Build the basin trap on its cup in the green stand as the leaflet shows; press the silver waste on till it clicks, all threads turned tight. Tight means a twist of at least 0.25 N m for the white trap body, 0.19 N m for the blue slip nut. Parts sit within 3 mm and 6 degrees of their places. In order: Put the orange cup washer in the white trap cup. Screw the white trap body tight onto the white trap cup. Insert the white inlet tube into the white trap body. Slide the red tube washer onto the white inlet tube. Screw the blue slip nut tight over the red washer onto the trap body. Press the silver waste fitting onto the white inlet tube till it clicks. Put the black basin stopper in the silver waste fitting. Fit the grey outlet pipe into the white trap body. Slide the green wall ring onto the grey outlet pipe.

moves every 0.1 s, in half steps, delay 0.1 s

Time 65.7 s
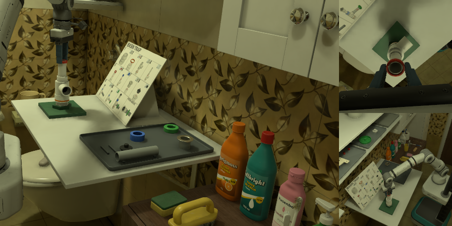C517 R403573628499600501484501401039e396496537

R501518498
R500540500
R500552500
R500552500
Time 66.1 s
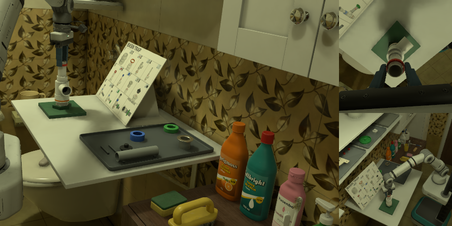C517 R403579628499600501484501401039e396497539

R499542498
R499528498
R500512500
hold
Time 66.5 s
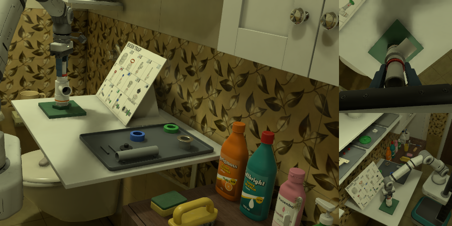C517 R403587628500600502484501401039e396498540

hold
R500500500500500500517
hold
hold
hold
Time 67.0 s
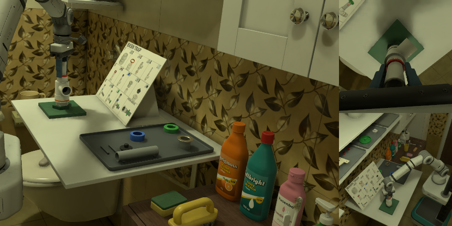C517 R403587628500600502484501401049e396498540

hold
hold
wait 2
R500476500
R500448500
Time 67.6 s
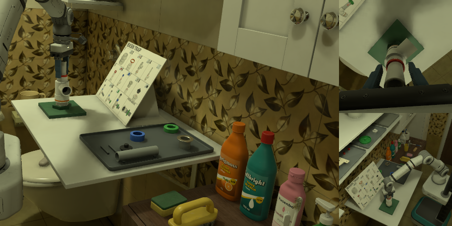C517 R403586628500600501484501401056e396498540

R500420500
R503406497500500500514
R518404489
R534418477500492500500
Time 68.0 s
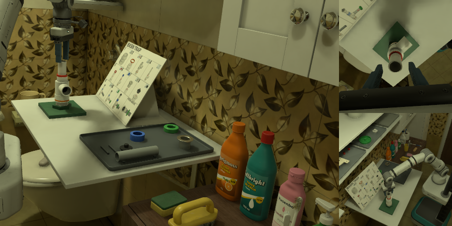C517 R404567627500600502484502401066e396494535

R555460462500466500500
R569504452498442499500
R576532448498436499500
R577544446500442500500
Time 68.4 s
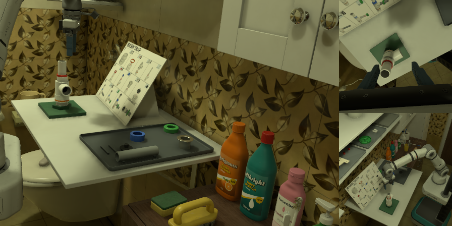C517 R418565617499600501520502402070e401489527

R577548444500446500500
R577548444498448499500
R579550446498448499500
R579550446501448498500
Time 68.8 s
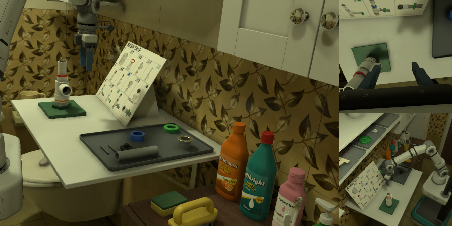C517 R435576605499600501556501417070e408487522

R577548444501448498500
R577548444498448499500
R577550446498446499500
R577550446500446500500
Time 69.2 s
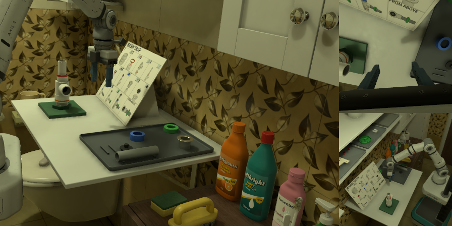C517 R451586593499600500584501446070e415487519

R577548446501448498500
R577548446501448498500
R577550446501448498500
R577550446500448500500
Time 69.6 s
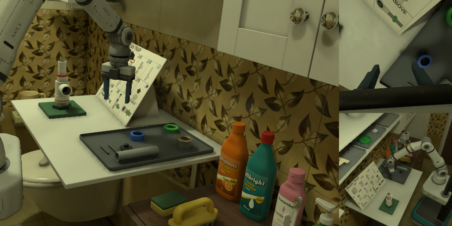C517 R468597581499600500598501482070e424489518

R577548446500448500500
R574546449499450498500
R558536461501460498500
R538524472501474498500
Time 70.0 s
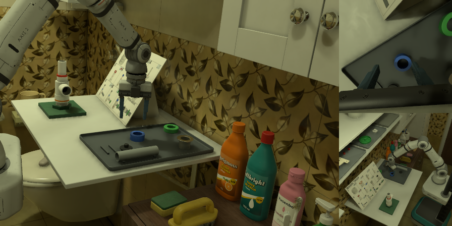C517 R483607570499600500598501518070e433493517

R519512485501488498500
R506504495498496499500
hold
R498498501500500500500
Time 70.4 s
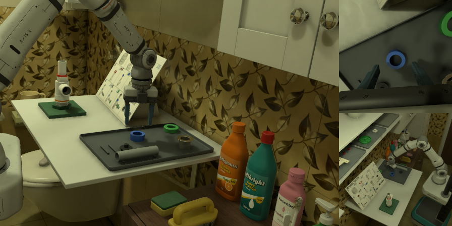C517 R486609568500600500597500524070e435493517

R498498499
hold
R500504500
R500518500
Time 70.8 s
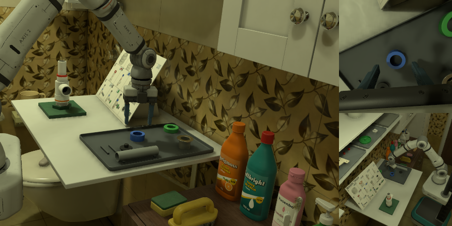C517 R486609568500600500597500524070e435493517

R500534500
R502544501
R500546500
R501540498
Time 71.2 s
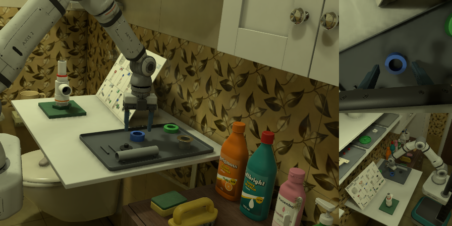C517 R486618568499600500597501523070e438497520

R500532500
R500518500
hold
hold
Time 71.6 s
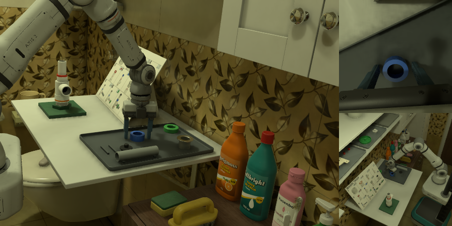C517 R486622568500600500597500523070e440499521

hold
R500500500
R500500500500500500470
hold
hold
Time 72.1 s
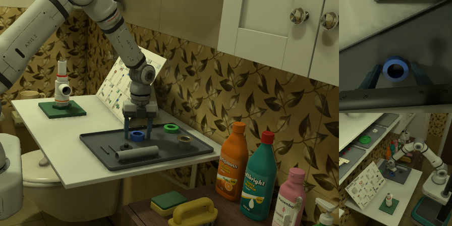C517 R486622568500600500597500523058e440499521

hold
hold
hold
R498486501
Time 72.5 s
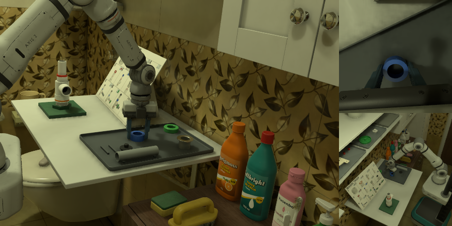C517 R486622568500600500597500523051e440499521

R493464504
R482446511500494500500
R464436523500482500500
R448436535500462500500
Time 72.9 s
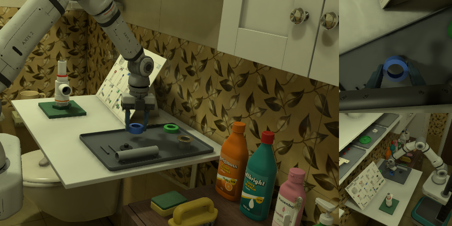C517 R482612571500600500596500529050e434494519

R437442542500438500500
R432448546500426500500
R425450549499426502500
R420450551499430502500
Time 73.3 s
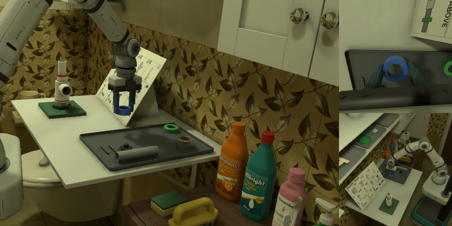C517 R467600581500600500569500572050e423489519

R419448553502430501500
R419448553502430501500
R419448553499432502500
R419450555499432502500
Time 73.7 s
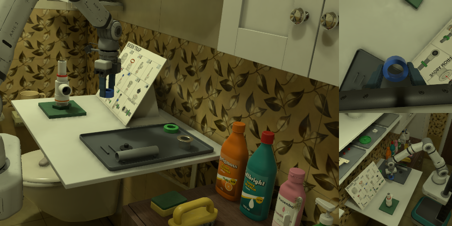C517 R450589593500600500523500597050e414487520

R419450555500430500500
R417448553502430501500
R417448553501432502500
R419450553499432502500
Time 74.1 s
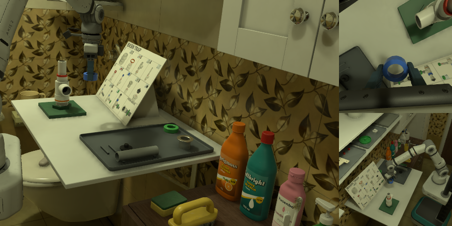C517 R432577605500600500471500596050e406486522

R419450553500430500500
R419450553500430500500
R420448551499430502500
R427456549499430502500
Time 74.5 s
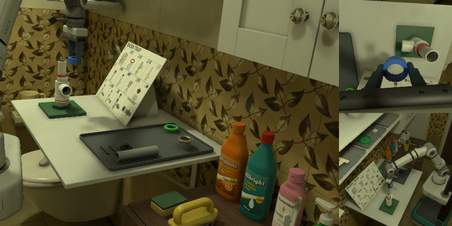C517 R414566616500600499426501568050e400489528

R437464544501428502500
R448478535502444501500
R459494525502474501500
R474504517
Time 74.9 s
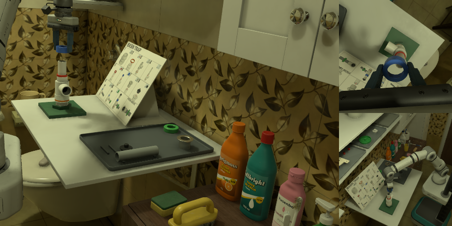C517 R403561624500600500406500535050e395492533

R489504507
R498500501500500500500
hold
R500500500
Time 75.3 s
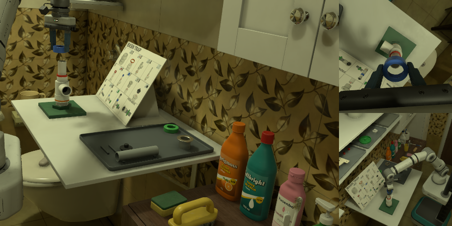C517 R401562625500600500406500535050e395493534

R503510503
R507524511
R508538515
R505544512
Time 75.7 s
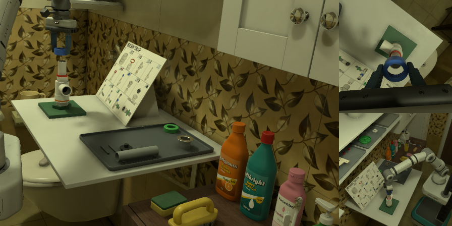C517 R402566627500600500406500535050e395495536

R503542505
R502536501
R500530500
R500524500
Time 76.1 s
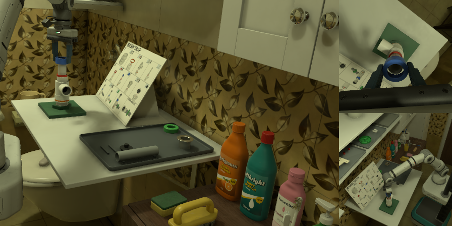C517 R403575628500600500406500535050e396497538

R500514500
R500506500
hold
hold
